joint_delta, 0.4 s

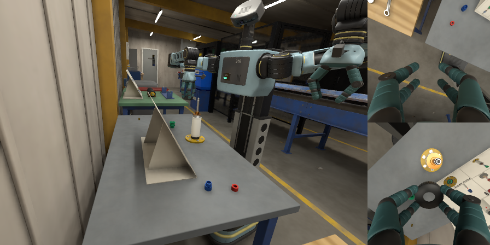R joints 91 42 -83 129 -85 95 -136, 340 -99 252, 0 0 -100, 73 68 0, 40, tips 19 -27 130, 19 29 131, -19 27 130, -19 -27 131. L joints 73 130 -55 122 -69 102 -81, 220 499 350, 0 0 -100, 20 -98 0, 36, tips 19 26 131, 19 -26 131, -19 -26 131, -19 26 131. Torso joints 707. Base. Camera 817 717 401, -47 -83 -31, -88 47 6

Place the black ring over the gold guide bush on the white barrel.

R531366557489557533288485t499516496i501473490m501475492r501524491 L500500501500500500500499i500500500m500499500r500499500 B500500500
